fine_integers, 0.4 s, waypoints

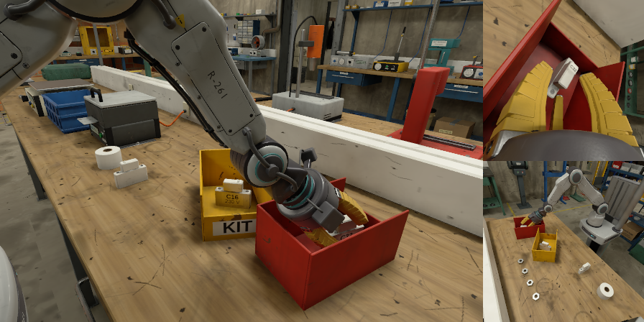R 638 -209 937, 68 -25 -69, 39 -67 63, 53. Camera 220 -390 1260, 61 67 -42, 74 -67 1
63779,-20851,93665,23433,8633,8190,5347

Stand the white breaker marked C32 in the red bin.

63041,-20618,103280,23428,8631,8196,5248
